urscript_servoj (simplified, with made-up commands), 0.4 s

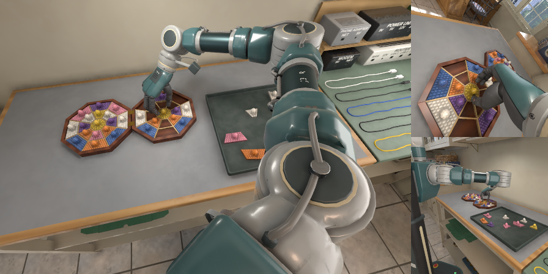R joints 79 64 -91 85 124 -66 -78, 519 -265 851, 1 2 -100, 6 100 2, 36, tips 15 21 125, 24 72 125, 7 72 125, -10 41 62, -21 40 56. Torso joints 636. Base. Head -46 57. Camera 102 -55 1343, 37 -39 -84, -72 -69 0
servoj([1.3851, 1.1244, -1.5812, 1.4788, 2.1653, -1.1565, -1.3544])
rq_move(160)
set_thumb([0.015, 0.021, 0.125])
set_index([0.024, 0.072, 0.125])
set_middle([0.007, 0.072, 0.125])
set_ring([-0.010, 0.041, 0.062])
set_little([-0.021, 0.040, 0.056])
set_torso([0.636])
set_base([0.000, 0.000, 0.0000])
set_head([-0.8044, 0.9985])

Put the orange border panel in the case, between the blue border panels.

servoj([1.3938, 1.2730, -1.5426, 1.6572, 2.1625, -1.2615, -1.4196])
rq_move(157)
set_middle([0.007, 0.073, 0.125])
set_ring([-0.010, 0.041, 0.064])
set_little([-0.021, 0.040, 0.058])
set_base([0.000, 0.000, -0.0001])
set_head([-0.8027, 0.9979])
